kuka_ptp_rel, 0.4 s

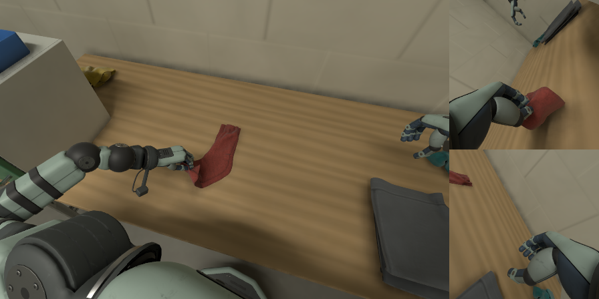R joints 147 29 16 97 12 -20 -45, 575 -236 253, -1 0 -100, 90 43 -1, 36, tips 13 15 104, 18 63 106, 3 63 105, -11 64 102. L joints 134 118 36 131 40 1 -118, 371 286 81, 25 -20 -95, -74 59 -32, 0, tips 15 -38 102, 18 -49 106, 4 -47 105, -11 -41 102. Torso joints 729. Base. Head 26 54. Camera 119 33 652, 52 25 -82, 43 -90 0

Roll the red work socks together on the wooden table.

R: PTP_REL {A1 -0.05, A2 -0.03, A3 0.01, A4 -0.05, A5 -0.01, A6 -0.02, A7 0.01}
R: GRIP(35.8)
L: PTP_REL {A1 -4.72, A2 6.36, A3 3.11, A4 -2.63, A5 -0.48, A6 -6.91, A7 -8.15}
L: SET_thumb({thumb_x 0.2, thumb_y -1.3, thumb_z -0.6})
L: SET_index({index_x -0.6, index_y 0.9, index_z -0.7})
